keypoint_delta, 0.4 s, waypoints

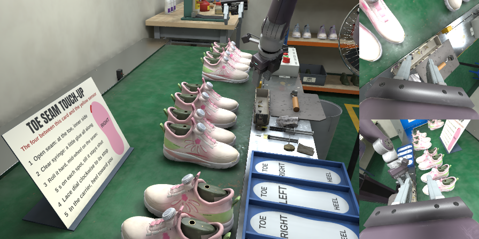R 191 200 1168, -14 50 -85, -96 13 24, 40. L 281 377 1031, 3 88 48, 83 -29 48, 40. Base. Camera 512, 0 46 89, 100 0 0

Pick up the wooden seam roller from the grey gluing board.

R505499509502499500501497497 L573523559519508479500489525 B500500500
